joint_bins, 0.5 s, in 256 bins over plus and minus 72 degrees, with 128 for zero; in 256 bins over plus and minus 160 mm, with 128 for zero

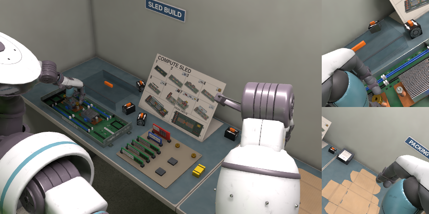R joints 3 81 62 119 90 -103 21, 429 -545 531, 0 0 -100, 100 0 0, 119, tips 21 -14 152, 30 130 154, 6 130 155. L joints 111 85 -120 111 52 -36 47, 601 509 60, 1 0 -100, -100 0 -1, 3, tips 16 -41 153, 29 -75 155, 9 -55 87. Torso joints 527. Base. Camera -206 -756 1133, 60 52 -60, 67 -75 2

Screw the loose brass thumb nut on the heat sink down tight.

128 128 128 128 128 128 128 255 128 128 128 128 128 128 128 128 128 128 128 128 128 128 128 128 0 122 129 130 133 127 129 128 128 128 128 128 128 128
